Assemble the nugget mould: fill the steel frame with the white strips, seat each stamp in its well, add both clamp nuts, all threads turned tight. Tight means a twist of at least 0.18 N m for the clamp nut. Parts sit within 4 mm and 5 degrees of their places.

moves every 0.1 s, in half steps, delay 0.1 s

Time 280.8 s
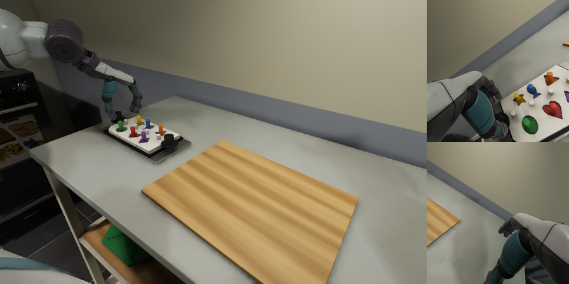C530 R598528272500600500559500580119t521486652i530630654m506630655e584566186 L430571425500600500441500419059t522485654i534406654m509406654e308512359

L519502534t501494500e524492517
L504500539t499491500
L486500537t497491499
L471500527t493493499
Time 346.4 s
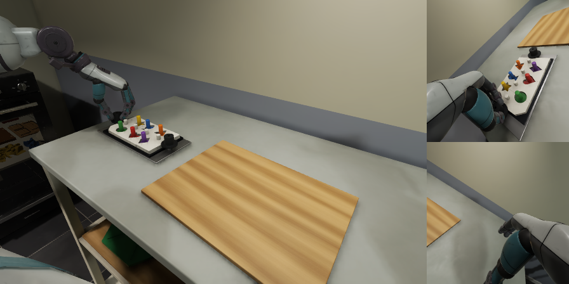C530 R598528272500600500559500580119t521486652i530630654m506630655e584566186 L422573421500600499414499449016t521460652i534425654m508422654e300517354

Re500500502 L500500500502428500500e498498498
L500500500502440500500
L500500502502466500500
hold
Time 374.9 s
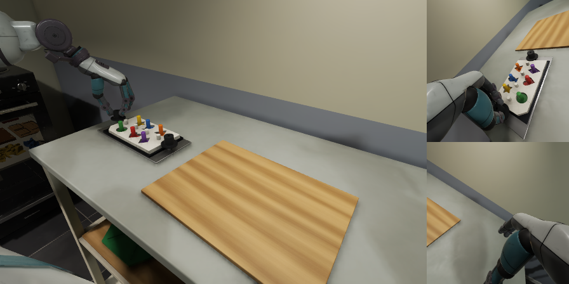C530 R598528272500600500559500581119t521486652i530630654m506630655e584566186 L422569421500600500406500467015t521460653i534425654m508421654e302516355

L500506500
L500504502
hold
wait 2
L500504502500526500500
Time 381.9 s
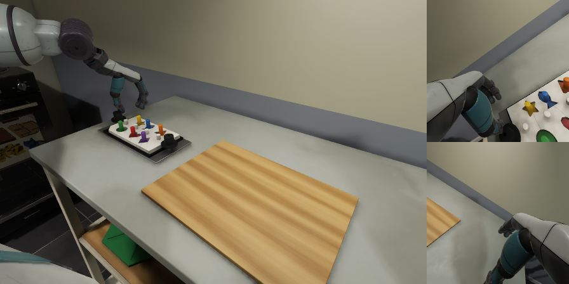C530 R598528272500600500559500580119t521486652i530630654m506630655e584566186 L432571432500600500440500420045t517471652i533406655m509405654e312509361

L490500457t508507502
L471504465t505510501
L456504475t500511501
L451502485t496509501
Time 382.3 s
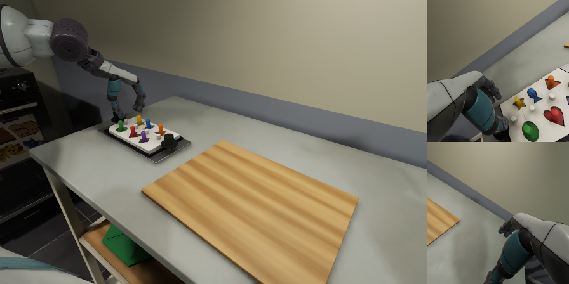C530 R598528272500600500559500580119t521486652i530630654m506630655e584566186 L428571424500600500441500419051t528477653i533406655m509405654e307510358

L467500493t495506500
L486500497t496500500
L500500498t497497499
hold
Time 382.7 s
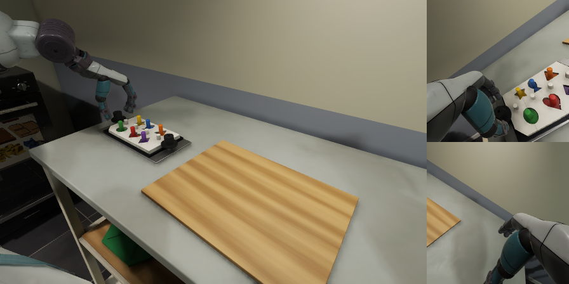C530 R598528272500600500559500580119t521486652i530630654m506630655e584566186 L423571423500600500441500419055t522481653i533406655m509405654e303511355

hold
Lt500499500
L499502512
L501502532
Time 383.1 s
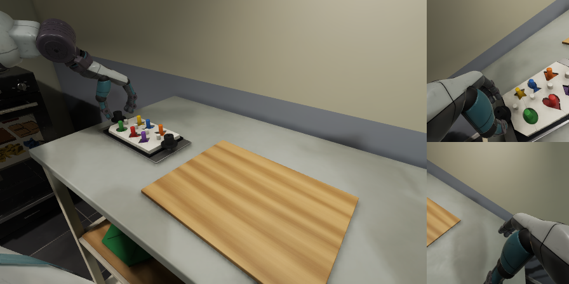C530 R598528272500600500559500581119t521486652i530630654m506630655e584566186 L423571424500600500441500419052t521479653i533406655m509405654e303511355

L504502545e519494514
L512502543
L521500534t501495500
L532500523t502492500
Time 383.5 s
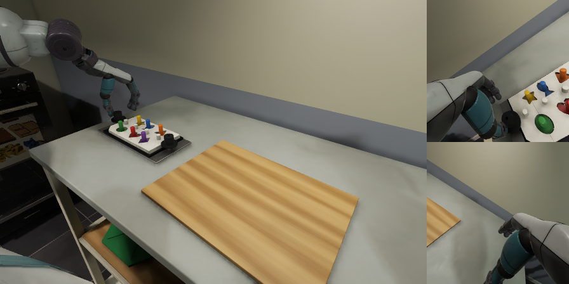C530 R598528272500600500559500581119t521486652i530630654m506630655e584566186 L425571432500600499441500420058t517484653i533406655m509405654e307510358

L539500508t505491500
L541500490t507491500
L531500473t510495500
L514500461t509501501e500492498
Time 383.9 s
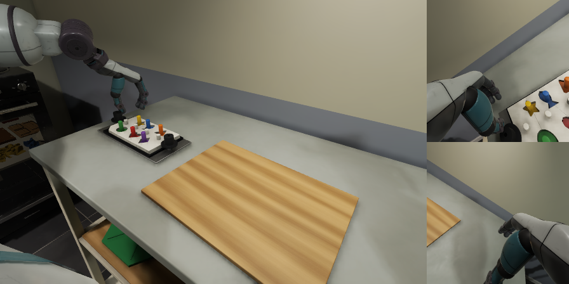C530 R598528272500600500559500580119t521486652i530630654m506630655e584566186 L432571432500600499440500420044t520470652i533406655m509405654e312510362

L496500459t506505501
L479500466t502506501
L468504477t499507501
L463502492t498505500
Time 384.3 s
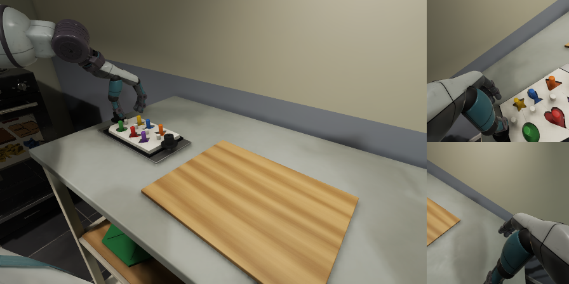C530 R598528272500600500559500580119t521486652i530630654m506630655e584566186 L429571425500600500441500419049t528475653i533406655m509405654e308510358

L465500511t495505500
L471500525t493504500
L486500535t492500500
L504500541t493497499e517492512
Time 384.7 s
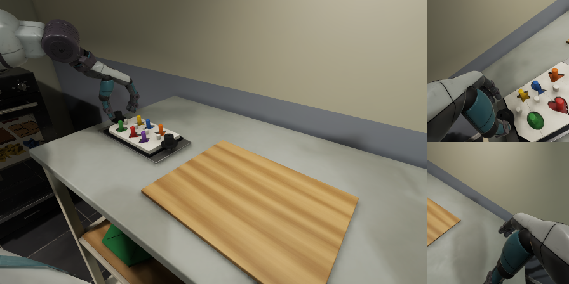C530 R598528272500600500559500581119t521486652i530630654m506630655e584566186 L424571429500600500441500419059t522485654i533406655m509405654e305511357

L520500536t495494499
L534500526t498491499
L537500510t502490500
L539500492t506491500
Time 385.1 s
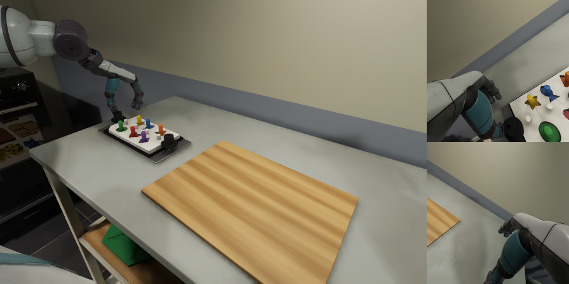C530 R598528272500600500559500581119t521486652i530630654m506630655e584566186 L429571434500600500441500420050t513477652i533406655m509405654e310510360

L531500475t509495501
L518500462t510500501
L498502460t508505501e485496488
L480502464t505508501e476498481
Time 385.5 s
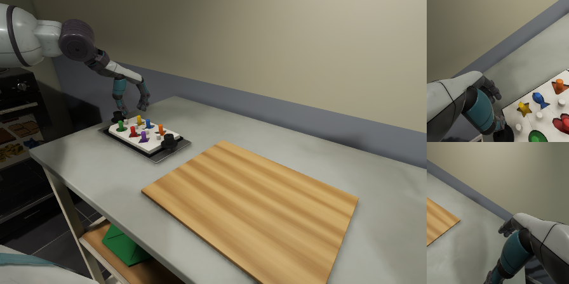C530 R598528272500600500559500580119t521486652i530630654m506630655e584566186 L432571427500600500441500420043t526469652i533406655m509405654e311509361

L468502477t501510501e466504476
L461504492t498510501e466508476
L465500511t496507501
L472502523t493505500
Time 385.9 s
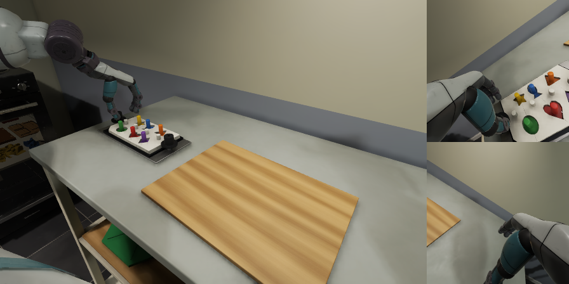C530 R598528272500600500559500581119t521486652i530630654m506630655e584566186 L426571425500600500441500419055t528481654i533406655m509405654e305510357

L486502535t492501500
L502502540t493497499
L518502536t495494499
L534500526t498491499
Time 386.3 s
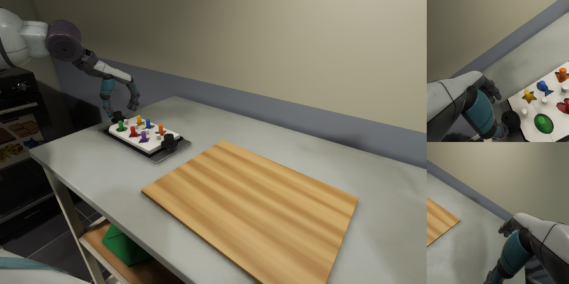C530 R598528272500600500559500581119t521486652i530630654m506630655e584566186 L425572432500600500441500419060t517486653i533406655m509405654e307511358

L539500508t502490500e532490521
L539498490t505491500e525486515
L531498475t509493501
L518502462t510500501
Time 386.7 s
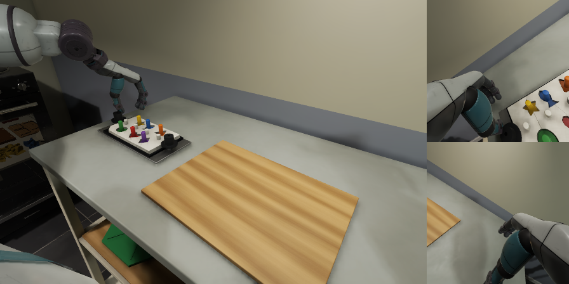C530 R598528272500600500559500580119t521486652i530630654m506630655e584566186 L432571432500600500440500420044t515470652i533406655m509405654e312509362

L498502460t510505501
L480504464t506508501
L468502477t502510501
L461502492t498510501
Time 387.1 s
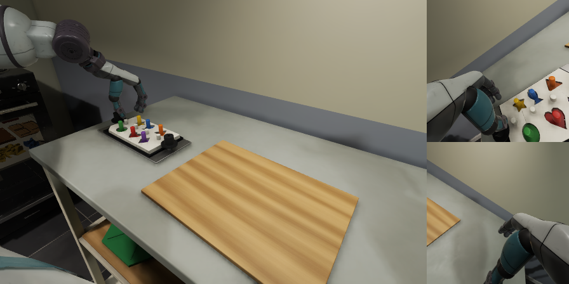C530 R598528272500600500559500580119t521486652i530630654m506630655e584566186 L429571425500600500441500419048t528474653i533406655m509405654e308510359

L465502511t495508501
L474502523t494504500e487502491
L486502535t493500500e504498502
L502500540t494497500e517492512
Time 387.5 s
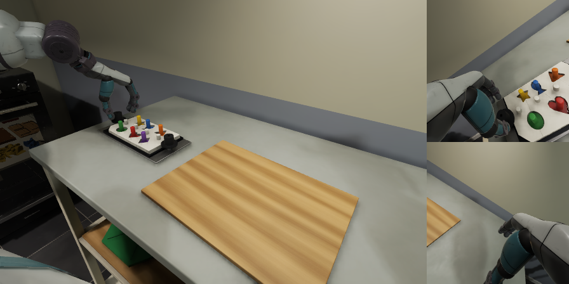C530 R598528272500600500559500581119t521486652i530630654m506630655e584566186 L424571429500600500441500419060t523486654i533406655m509405654e305510356

L519502534t496494500
L534500524t498491499
L539500508t502490499
L541500492t506490500
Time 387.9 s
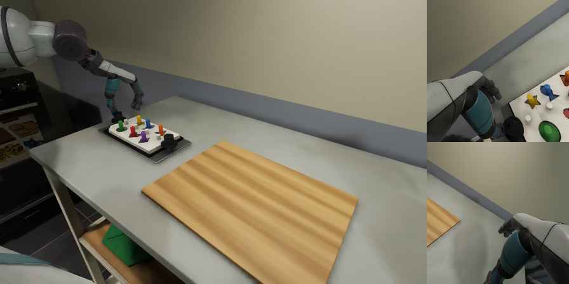C530 R598528272500600500559500581119t521486652i530630654m506630655e584566186 L428572434500600499441500420054t513481652i533406655m509405654e310510360

L531500475t510493500
L518502462t511499501
L498502458t509505501
L480502464t505509502
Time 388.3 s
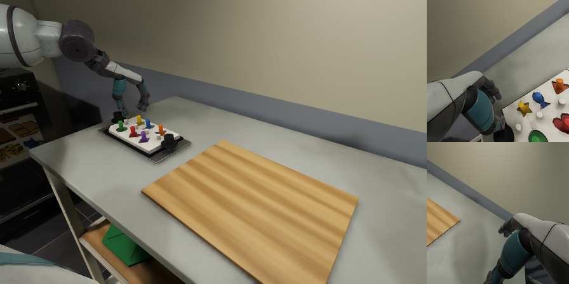C530 R599528272500600500559500580119t521486652i530630654m506630655e584566186 L432572428500600500441500420044t525470652i533406655m509405654e311509361

L465500472t501508501e466498474
L456500481t498507501
L461500490t495506500
L478502496t495503500
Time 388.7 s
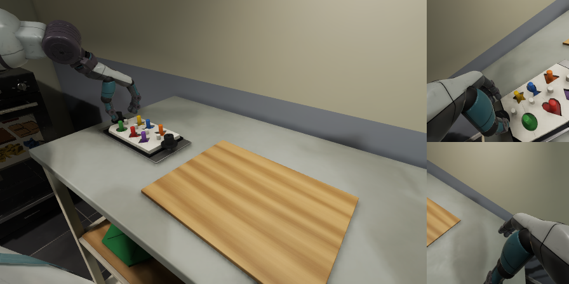C530 R598528272500600500559500581119t521486652i530630654m506630655e584566186 L424572423500600500441500419053t525479654i533406655m509405654e304510355

Lt497499500
Lt498498500
hold
L498500498t499496500i500503500m500503501
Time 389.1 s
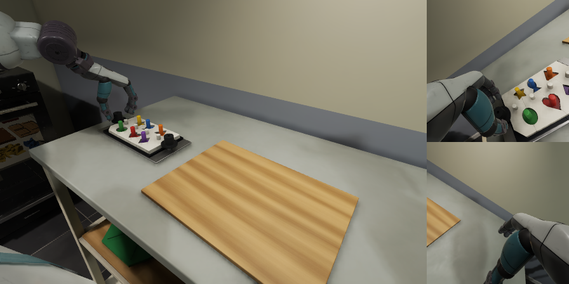C530 R598528272500600500559500580119t521486652i530630654m506630655e584566186 L424572423500600500441500419053t522479654i533406655m509405654e303510355

L496500496t500494500i500505500m500504501
L495502493i500505500m500504500
L495502493t500495500i500505500m500506500
L495504493t500496500i500505500m500505500
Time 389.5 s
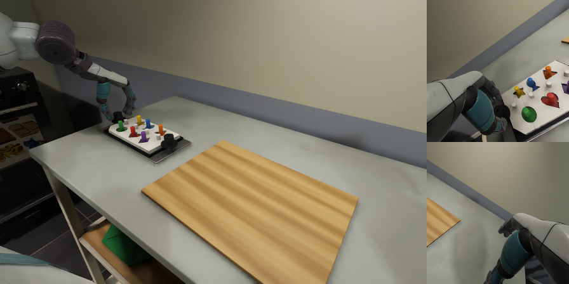C530 R598528272500600500559500581119t521486652i530630654m506630655e584566186 L423572422500600500441500419041t522473654i533412655m509410655e302511354

L497502494t500495500i500505500m500505500
L496504496t500495500i500505500m500505500
Lt500495500i500505500m500505500
L498504500t500495500i500505500m501505500
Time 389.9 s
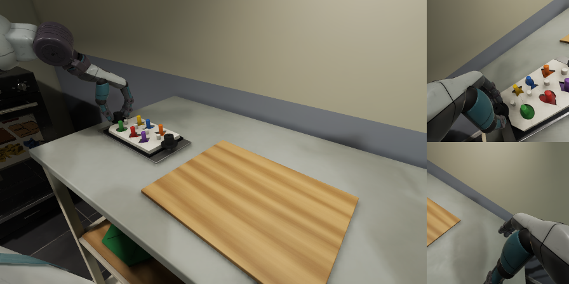C530 R598528272500600500559500580119t521486652i530630654m506630655e584566186 L422573421500600500441500419029t522467654i533418655m509417655e301511354

L500504500t500495500i500505500m501505500
L500506500t499495500i500505500m500505500
L500506500t499494500i500499500m500506500
L500506500t500499500i500499500m500506500
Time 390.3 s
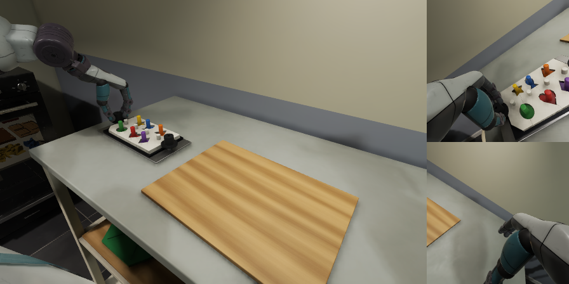C530 R598528272500600500559500580119t521486652i530630654m506630655e584566186 L422573422500600500441500419020t521463654i533422655m509423655e301511354

L500508500t501491497i500505498m500503498
L500512500t502482494i499510497m499507496
L498512498t502475492i498512497m499509496
L498512500500508500500m499509496
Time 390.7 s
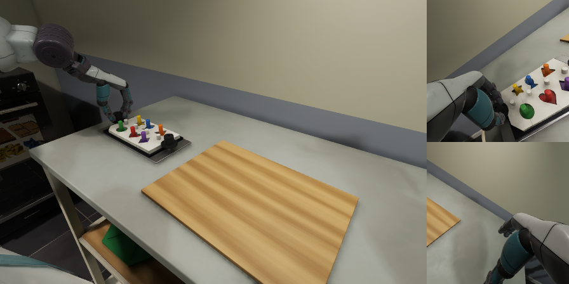C530 R598528272500600500559500581119t521486652i530630654m506630655e584566186 L422573421501600501441501419017t521461653i534424654m509424654e301512354

L498512500500526502500
L498512502498544502500i499510497
L500512502498558502500e502510502
L500512502498566502500e505512507
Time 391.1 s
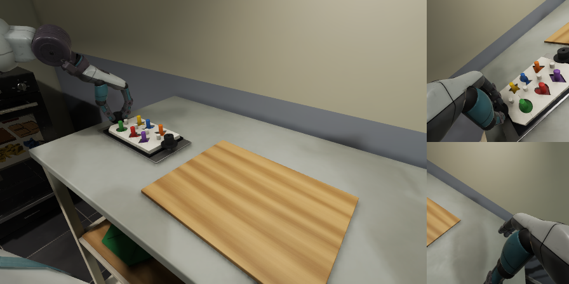C530 R598528272500600500559500581119t521486652i530630654m506630655e584566186 L422573422501600501421501438016t522461653i534424654m508424654e300514353

L500512502498570504500e515532516
L500512502498572504500e522542524
L500512502498576502500
L500512500498576502500
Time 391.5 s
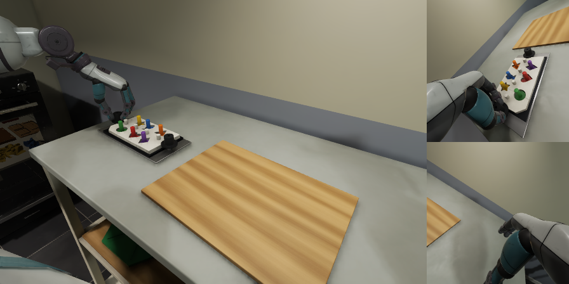C530 R598528272500600500559500580119t521486652i530630654m506630655e584566186 L422573422501600501401501483015t525460653i534424654m508425654e303520357

L500512500498574502500t497478492
L502512500498568504500e549516537
L502512498498558504500e549508535
L500512498498548504500e541508528
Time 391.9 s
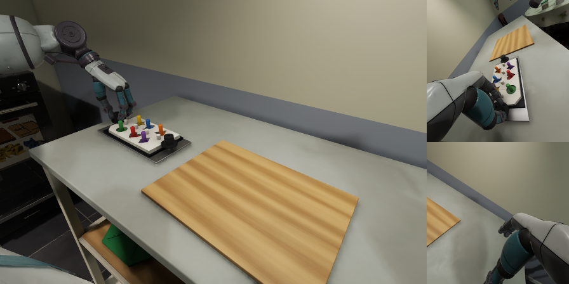C530 R598528272500600500559500581119t521486652i530630654m506630655e584566186 L422573422501600500404501529015t527460653i534423654m508426654e312523363

L500512498500544502500t494479493m501507497e540506526
L500512498500542502500e538506524
L500512496500542504500t492479493e538502522
L498512496500542504500
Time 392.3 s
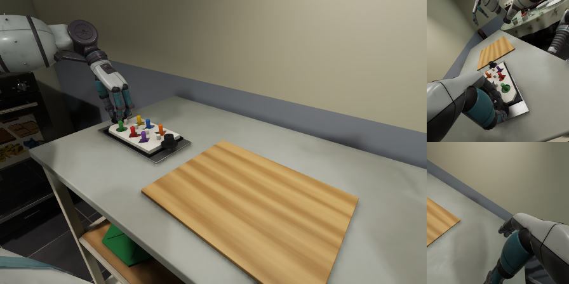C530 R598528272500600500559500580119t521486652i530630654m506630655e584566186 L422573422501600500416501554014t528460653i534423654m508426654e319524368

L498512496500542502500t490479493
L498512496500536502500
L498512496500524502500t488479492m501505497
hold
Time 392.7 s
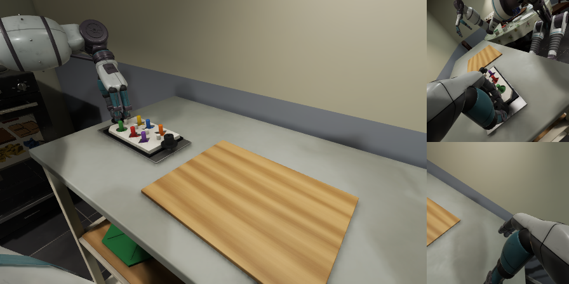C530 R598528272500600500559500580119t521486652i530630654m506630655e584566186 L423573422501600500429500571014t528460653i534423654m508427653e325525371

hold
L496512496500518502500t487479492m501505498
L496512496500534502500t487476490i498513496m501506497e532498517
L496512496500542502500t487475490m501507497
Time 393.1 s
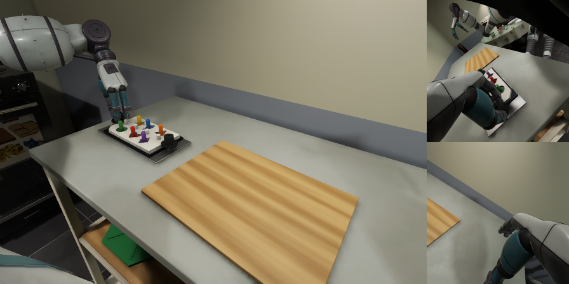C530 R598528272500600500559500580119t521486652i530630654m506630655e584566186 L423573422501600500437501577014t528460653i534423654m508427653e328525372

L496512496500540502500t486475490
L496512498500528502500
hold
hold
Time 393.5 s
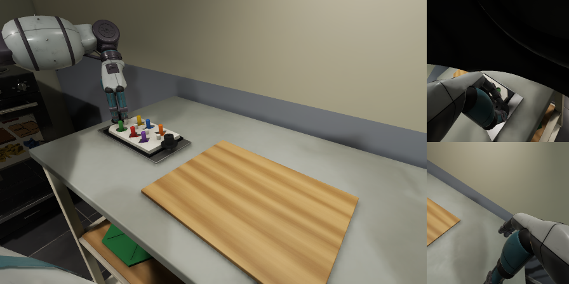C530 R598528272500600500559500581119t521486652i530630654m506630655e584566186 L423573422501600500450501587014t528460653i533423654m508427653e332525374

hold
L494512495500520502500
L496512496500534502500
L496512498502542504500e533496511
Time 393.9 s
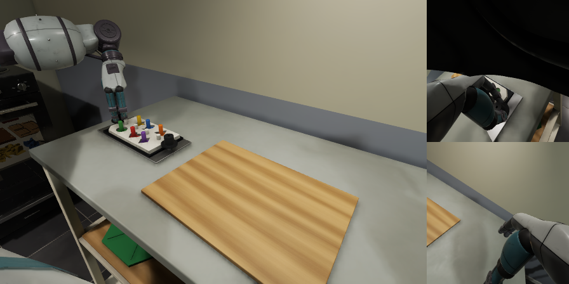C530 R598528272500600500559500580119t521486652i530630654m506630655e584566186 L423573422501600500459501591014t529460653i533423654m508428653e335525376

L496512498502540502500t496474491m500508496e531492511
L494512497500528502500e521498508
hold
hold
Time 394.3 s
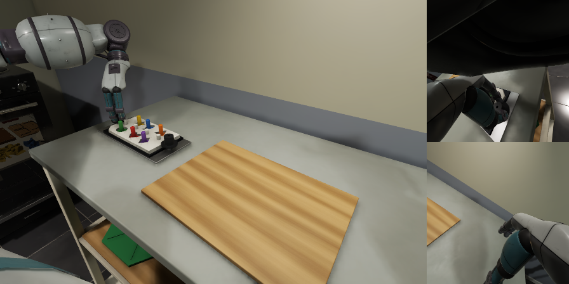C530 R598528272500600500559500580119t521486652i530630654m506630655e584566186 L423573422501600500474500597014t531460653i533422654m508429653e339524377

hold
L492512497500520502500t493471489i498516495
L492512497500534502500t493469488i498517494m500508495
L494512499500540502500t494469488m501508495e525488507
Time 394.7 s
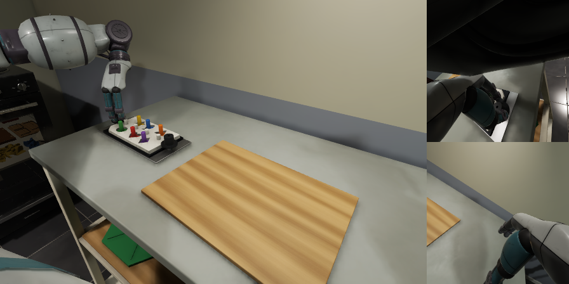C530 R598528272500600500559500580119t521486652i530630654m506630655e584566186 L423573422500600500484500599013t533460653i532422654m507430653e342524378

L492512499500538500500e523474506
L492512499500526500500e512478501
hold
hold
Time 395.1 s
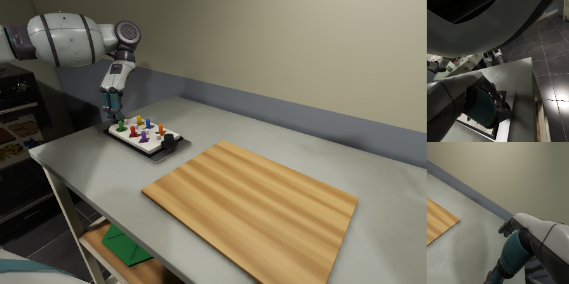C530 R599528272500600500559500580119t521486652i530630654m506630655e584566186 L424573422500600500500500600012t537459653i532421654m508431652e345520379

hold
Lt493477492i499514496m500505497
Lt497492498i500505499m500502499
Lt500501500i500499500m500499500
hold
L490512501500504500500t499501500i500499500m500498500
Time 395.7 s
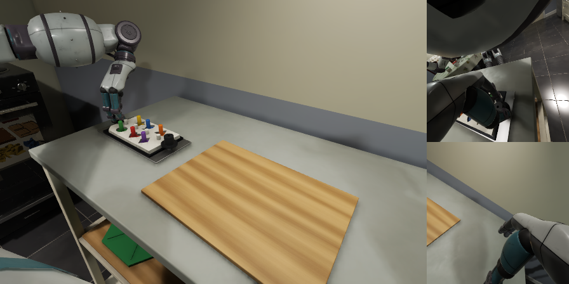C530 R598528272500600500559500580119t521486652i530630654m506630655e584566186 L424573422500600500501500600014t538460653i532421654m508431652e345520379

Lt499501500i500498500
Lt501503500i500496500m500497500
L494512503t496508501i501491501m501490501
Lt491510501i501490501m501487502
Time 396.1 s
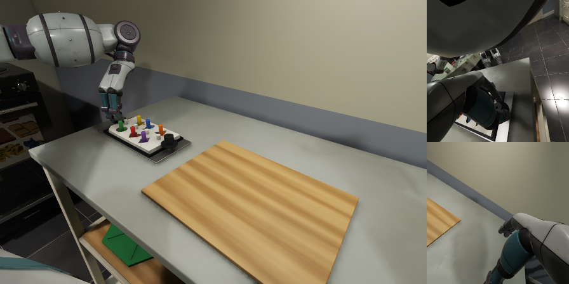C530 R598528272500600500559500581119t521486652i530630654m506630655e584566186 L423573422500600500502500600018t536461652i532418654m508427652e345520379

Lt487510501i501496500m501487502
L498504500t489504500i501501500m502487503
L498496500t494499500i501504500m502488504e498490498
L500482500i500504500m501489504e502476498
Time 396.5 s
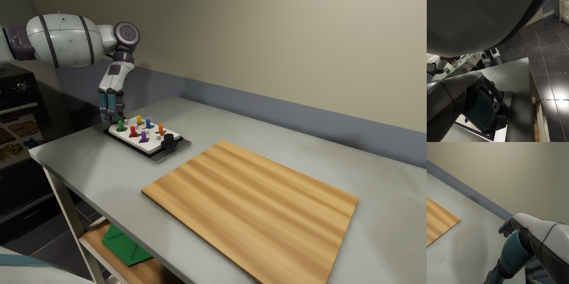C530 R598528272500600500559500581119t521486652i530630654m506630655e584566186 L422574422501600500502500600035t522471653i533413655m509416652e345519379

L500458500t500498500e504456496
L500432498i500501500m499504500e503450494
L499410494502496500500m499507499e499454494
L499398488500492502500m499507499e495456489
